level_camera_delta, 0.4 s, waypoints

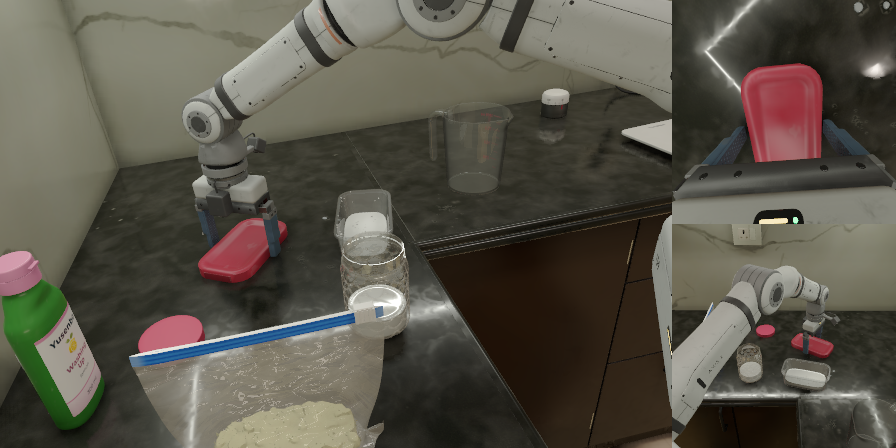R -202 430 716, 0 100 0, 93 0 -37, 110. Camera 1286, -5 50 87, 99 10 0

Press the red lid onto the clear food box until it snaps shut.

R500501499500500501460
